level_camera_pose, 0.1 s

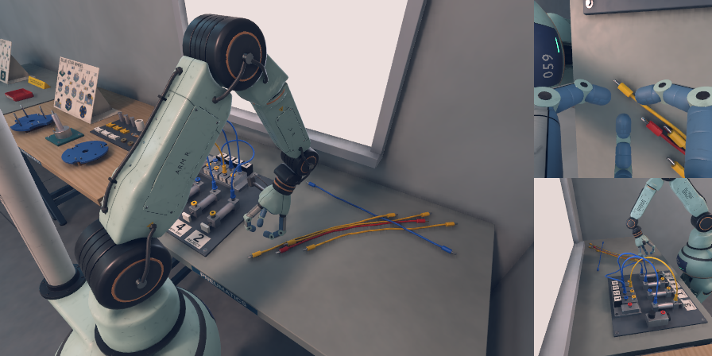R -29 615 559, -44 88 -20, 78 48 40, 30, tips 0 -23 133, 20 12 133, -20 12 133. Base. Camera 693, 0 60 80, 100 1 0
R493654390456588480578548540030t500500500i500500500m500500500 B500500500

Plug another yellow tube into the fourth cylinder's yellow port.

R496660387453586480579551535030
